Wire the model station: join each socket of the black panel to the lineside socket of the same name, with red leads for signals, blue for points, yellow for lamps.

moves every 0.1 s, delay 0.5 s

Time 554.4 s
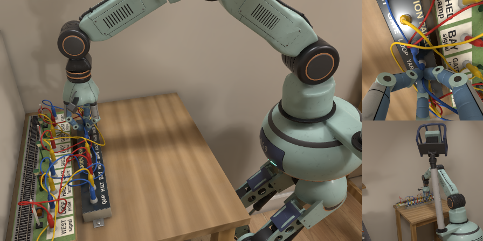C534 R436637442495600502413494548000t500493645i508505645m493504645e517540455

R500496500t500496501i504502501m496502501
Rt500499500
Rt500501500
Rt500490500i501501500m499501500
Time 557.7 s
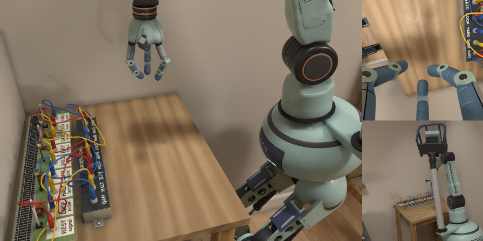C534 R482602456499600500412499548029t500466647i515508647m485509647e563507463

hold
hold
hold
hold
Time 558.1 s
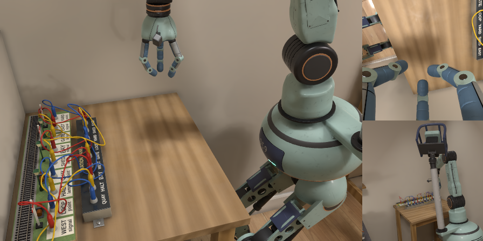C534 R488601458500600500412500548029t500466647i515508647m485509647e568506464

hold
hold
hold
hold
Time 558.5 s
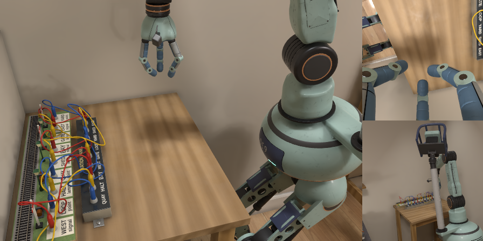C534 R488601458500600500412500548029t500466647i515508647m485509647e568506464

hold
hold
hold
hold
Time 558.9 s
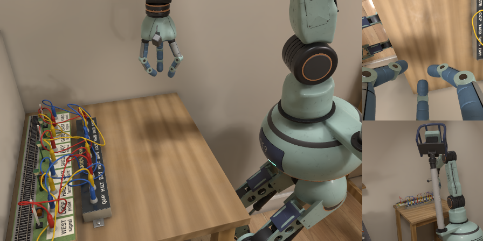C534 R488601458500600500412501548029t500466647i515508647m485509647e568506464

done
